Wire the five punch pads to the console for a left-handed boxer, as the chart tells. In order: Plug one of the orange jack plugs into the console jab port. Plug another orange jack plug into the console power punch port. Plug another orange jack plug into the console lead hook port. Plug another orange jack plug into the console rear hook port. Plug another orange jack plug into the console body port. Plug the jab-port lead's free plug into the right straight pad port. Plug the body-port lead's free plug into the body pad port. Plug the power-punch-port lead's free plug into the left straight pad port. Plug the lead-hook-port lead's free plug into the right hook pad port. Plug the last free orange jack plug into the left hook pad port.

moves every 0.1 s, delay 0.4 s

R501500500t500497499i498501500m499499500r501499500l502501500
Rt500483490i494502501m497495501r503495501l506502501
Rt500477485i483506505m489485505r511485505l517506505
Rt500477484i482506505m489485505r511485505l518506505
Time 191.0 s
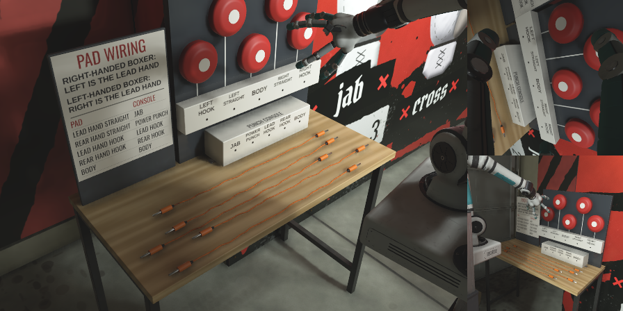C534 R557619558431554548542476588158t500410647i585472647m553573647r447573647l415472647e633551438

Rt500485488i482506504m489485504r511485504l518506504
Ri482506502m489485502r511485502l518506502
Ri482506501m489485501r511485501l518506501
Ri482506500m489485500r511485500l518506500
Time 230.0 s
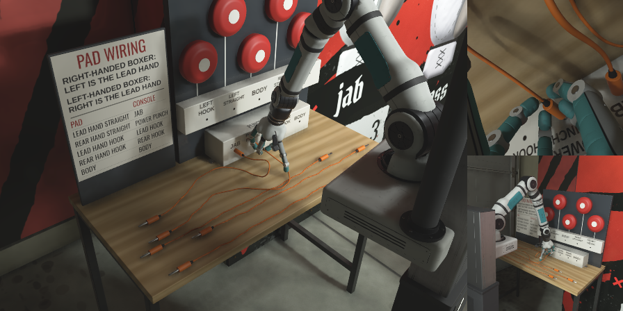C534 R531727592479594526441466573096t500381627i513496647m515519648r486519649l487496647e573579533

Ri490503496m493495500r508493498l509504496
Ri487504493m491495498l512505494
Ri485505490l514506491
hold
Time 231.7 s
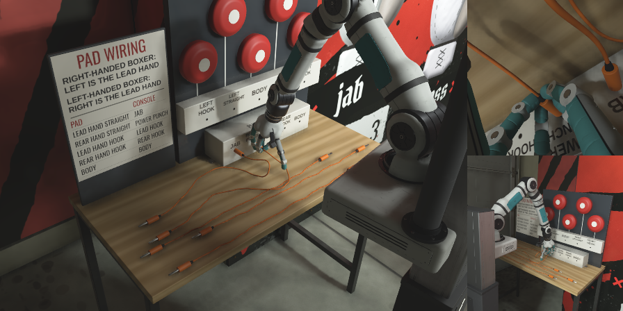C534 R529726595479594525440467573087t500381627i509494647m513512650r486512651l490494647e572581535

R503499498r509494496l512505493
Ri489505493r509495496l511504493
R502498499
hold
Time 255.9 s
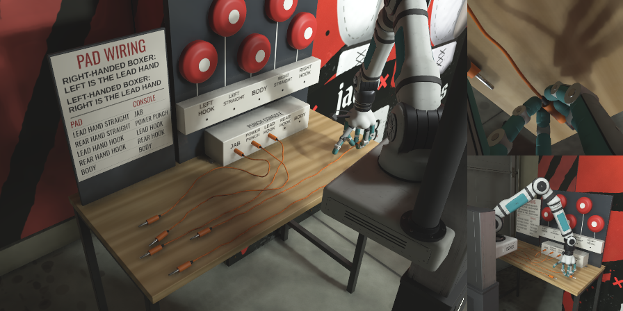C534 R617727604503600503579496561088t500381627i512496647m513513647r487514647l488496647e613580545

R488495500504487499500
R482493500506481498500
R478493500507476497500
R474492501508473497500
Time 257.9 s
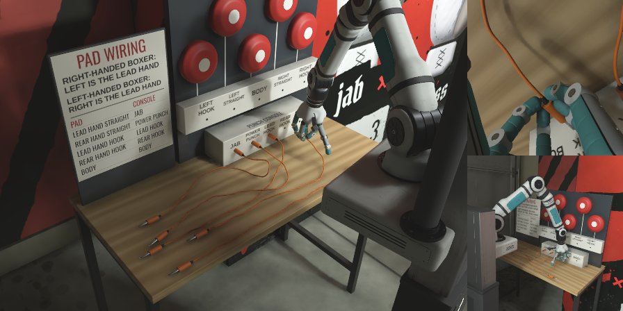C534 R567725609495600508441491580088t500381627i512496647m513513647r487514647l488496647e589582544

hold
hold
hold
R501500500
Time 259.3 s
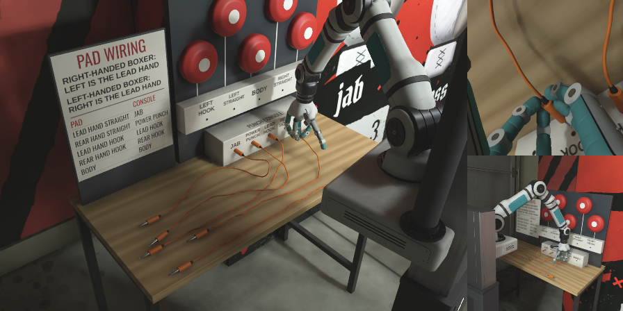C534 R566725613498600503440496580088t500381627i512496647m513513647r487514647l488496647e588586547

R498500502510500507500
R498500502512500509500
R497501503512500509500
R497500504511500508500
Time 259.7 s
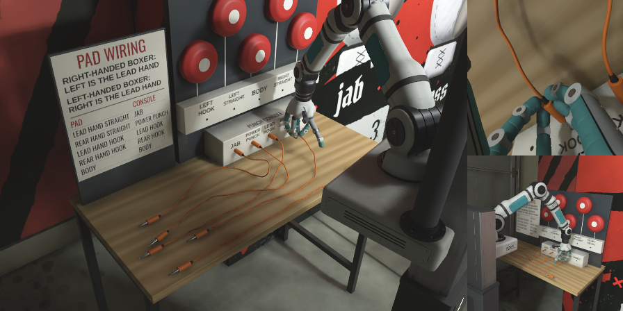C534 R564726616495600506441492580088t500381627i512496647m513514647r487514647l488496647e588587547

R497500505509500507500
R499500503506500504500
R501500499i499501500m498505501r503504500l500502499
Ri499502500m496508502r506507500l501503499
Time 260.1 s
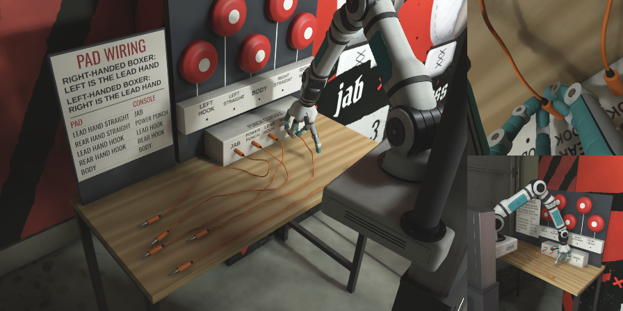C534 R563726617483596523443472577086t500381627i512495647m512512646r487512646l488495647e590584545

Ri499501500m494510502r508508500l501503498
Rm492510501r510507499l501501499
Rm489506499r512504498l500499500
R500499500m487502497r512501497
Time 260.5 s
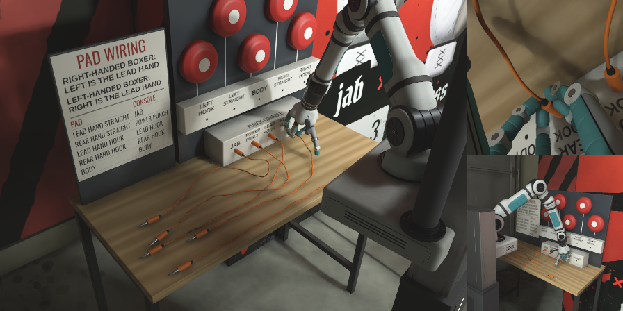C534 R563727618480594527444466576089t500381627i512496647m514514647r486514647l488496647e591583545

Ri507497500m497511499r503510498l493496500
Rm498511499r502511499l493497500
Ri507498500l493497500
Rm503509500r497509500
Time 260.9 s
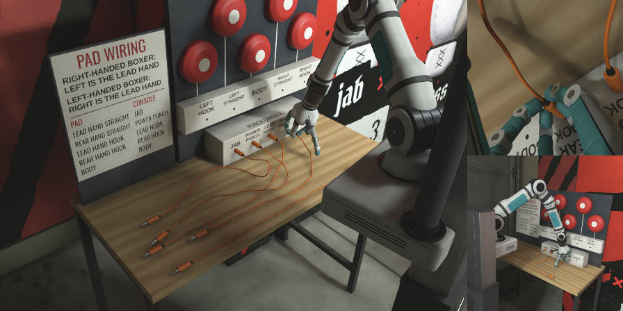C534 R563727617480594527444466576093t500381627i511497647m513519648r488518648l489497646e591583545

Rm506504501r493504501
Rm509498501r492498501
Rm504495500r496495501
Rm500495499r499495500
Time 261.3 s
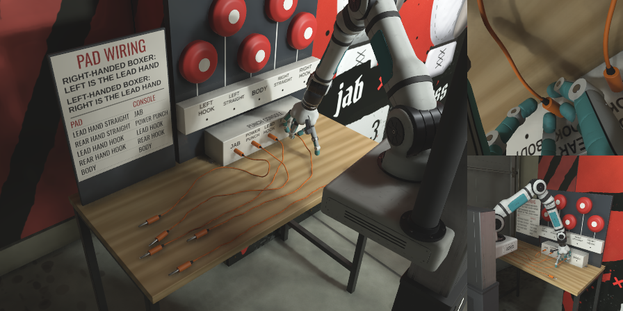C534 R563726618480594528444466575107t500381627i518494647m514530648r487530647l481494646e591583545

Rr501497499
Rm498498499r501498499
hold
hold
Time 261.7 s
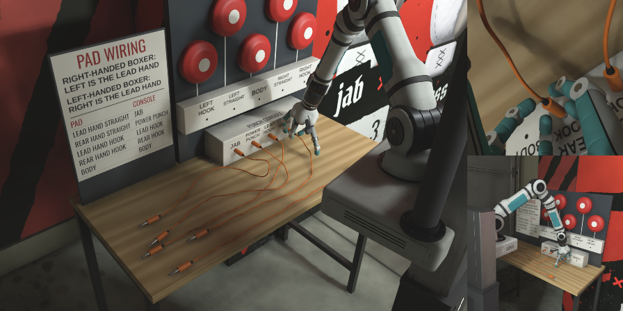C534 R563727618480594527444466575106t500381627i519494647m519526648r481526648l481493646e591583545

hold
R500500500500498500500
R500500500500497500500
R501500500500497500500
R501500501501497500500
hold
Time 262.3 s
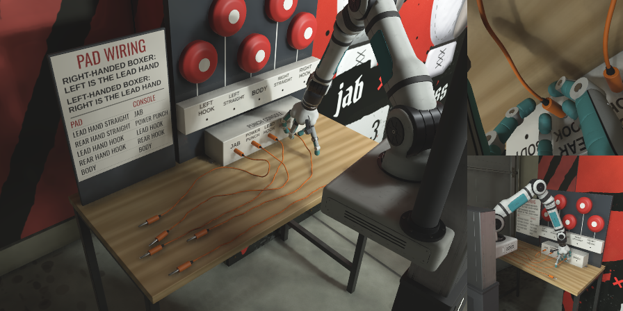C534 R562727618479594527443466575104t500381627i519494647m518525647r482525647l481493646e591583545

hold
R500499499
hold
hold
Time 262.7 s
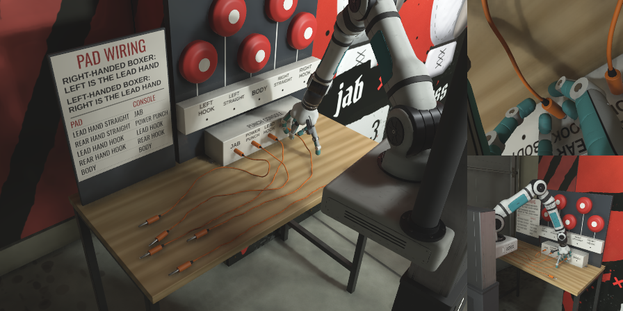C534 R562727618478594527440465572104t500381627i519494647m518525647r482525647l481493646e591584546

hold
hold
R501499498
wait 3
Ri493502500m495494501r504494501l507503500
hold
Ri493502500m495494501r504494501l507503500
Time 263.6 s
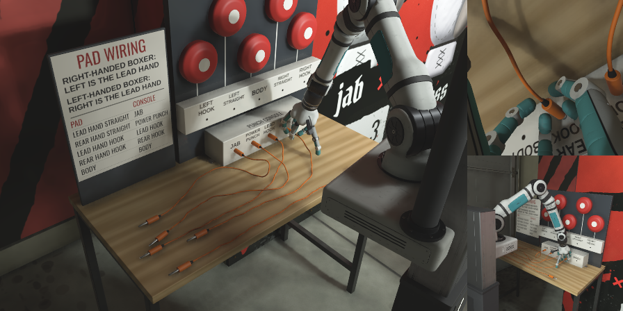C534 R562727618478594527440465572104t500381627i519494647m518525647r482525647l481493646e591584546

Ri492502498m495494500r505494500l507502499
Ri493502498m495494500r505494500l508502499
Rm495494500r505494500l506502499
Ri492503497m495494500r506495500l509503497
Ri490504496m493493498r507494499l510504495
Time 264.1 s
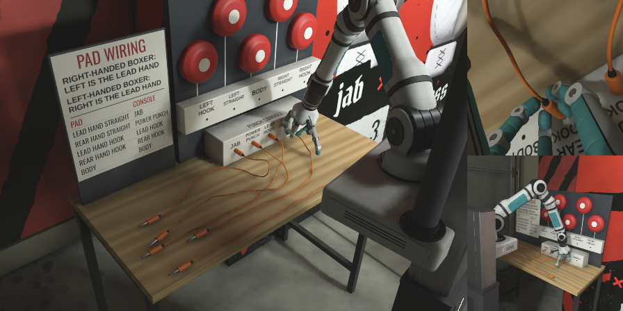C534 R562727618478594527440465572095t500381627i511496647m514519649r485520649l488496646e591584546

Rr508494498l512505494
Ri487505493l514506492
hold
hold
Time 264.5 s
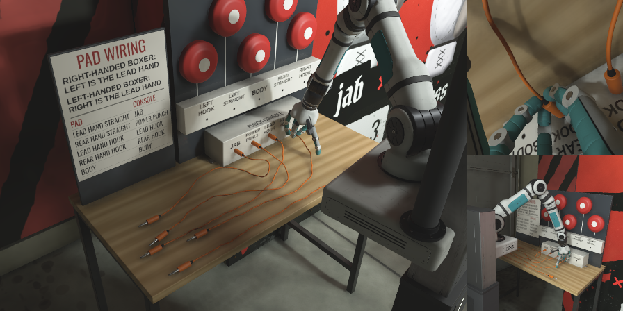C534 R563727618478594527440465572092t500381627i510497648m514517651r486517651l491497648e591584546

R497499502
R495497506
R493497509i495502496l504502496
R491497511i495505496m493498498r508498498l504505496
R490497512i495508495r507500498l504508495
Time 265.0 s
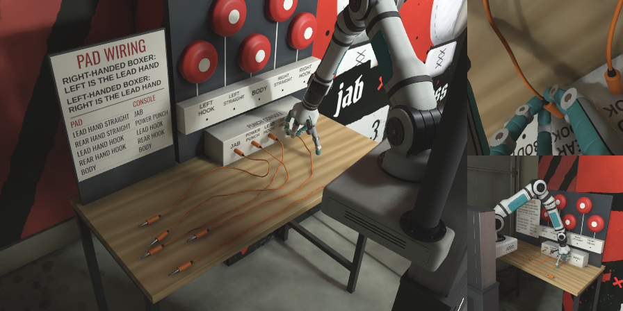C534 R562727618478594527441465573091t500381627i509496648m514516651r486516652l491497648e591584546

R490497513i492515493m493499498r508500498l508515492
R492498511i489516491l512516491
R496498506i488516490r509498498l511515492
R499498502
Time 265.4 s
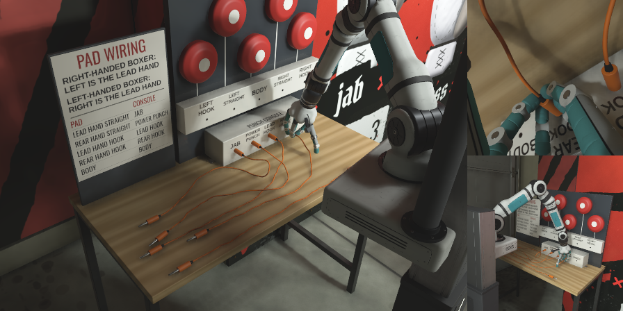C534 R561726620479594526440466573087t500381627i509491648m513511650r486511650l490491648e590585546

R501499499
R503499497
R504498495
R503498496
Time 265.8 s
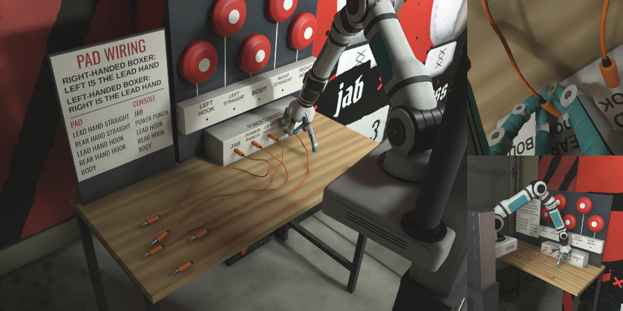C534 R560726621479594526440466573089t500381627i509495647m513513651r486514651l490495647e590585547

hold
hold
hold
Ri506495501m504507500r496507500l494495501
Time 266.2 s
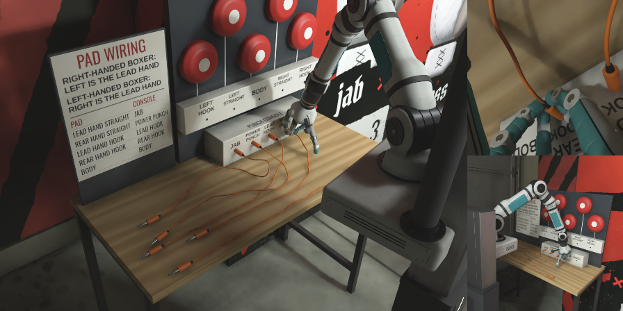C534 R561727619478594527440466572091t500381627i509503646m513515651r486516652l490502646e591584546

Ri506493501m503507500r497507500l494493501
Ri505492501m503507500r497507500l495492501
Ri506495500m503507499r497507499l494495500
Ri507497500m504506499r496506499l493497500
Rl495499500
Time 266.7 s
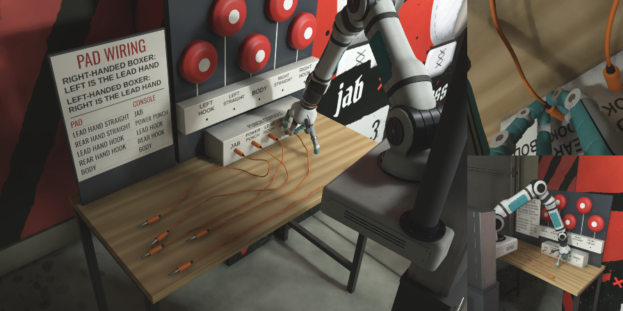C534 R561727619478594527440465572096t500381627i512500646m515519651r484519652l488500646e591584546

Ri503499500m501502498r498503498l497499500
Rm500500498r500501498
Rm499499498r501500498
Rm499499498r502498497
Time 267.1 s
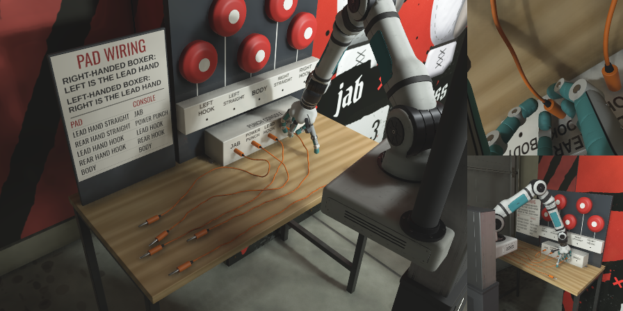C534 R561726619478594527440465572107t500381627i519495646m519526650r480527651l481494647e591584546

Ri500499501
hold
R501497499
R503489496
R507480491499502501500
R516479484498511501500
R524484478498520501500
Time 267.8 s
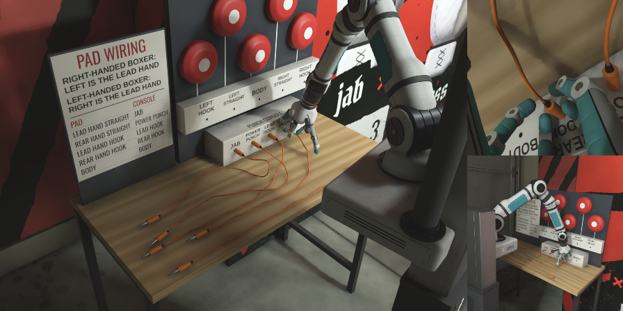C534 R561726619478594527440465572104t500381627i520494647m518525647r482525647l480494646e591584546

R527490475497525501500
R528495475497526501500
R527497477497526502500
R526498478497525502500
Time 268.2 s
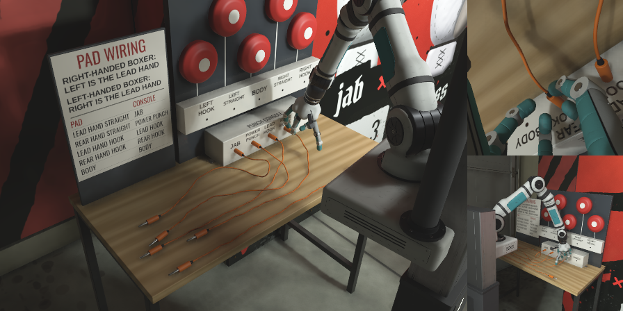C534 R568719613481594528453466582104t500381627i519493647m518525647r482525647l480494646e594576539

R525499478497524502500
R524500479498523502500
R524501479498522502500
R523501480498522502500
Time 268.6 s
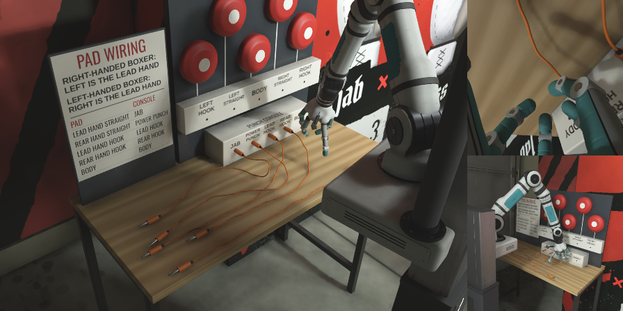C534 R578717604489595530485469594104t500381627i519493647m518525647r482525647l480494646e597570534

R523501481498522503500
R523501481498522503500
R523502481498521502500
R522502481499521502500
